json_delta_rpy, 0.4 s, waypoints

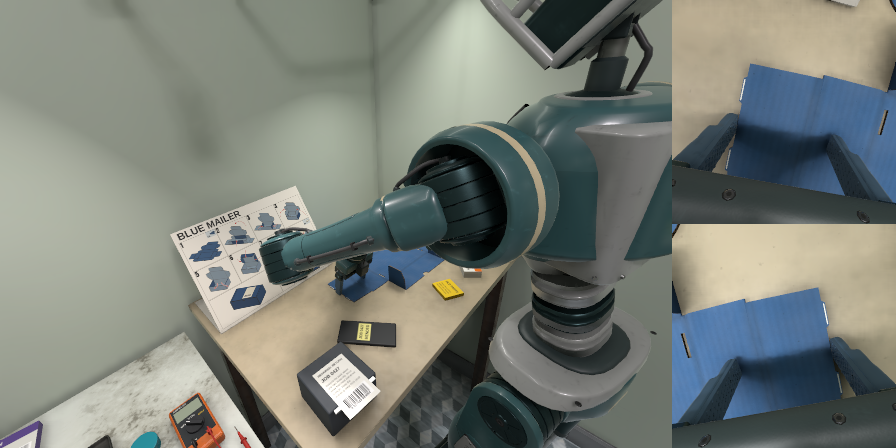R 561 -232 20, 25 8 -96, 21 -98 -3, 92. L 475 169 18, 27 3 -96, 22 -98 3, 92. Base. Camera -188 521 615, 80 -39 -46, -48 -87 -10

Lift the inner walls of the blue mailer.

{"right": {"position": {"x": -2.8, "y": 13.1, "z": 31.1}, "rotation": {"roll": 0.9, "pitch": 0.2, "yaw": 0.3}, "grip": 0.82}, "left": {"position": {"x": 3.1, "y": -13.9, "z": 33.4}, "rotation": {"roll": -1.1, "pitch": -0.4, "yaw": -0.2}, "grip": 0.82}, "base": {"forward": 0.0, "left": 0.1, "turn_left": 0.0}}
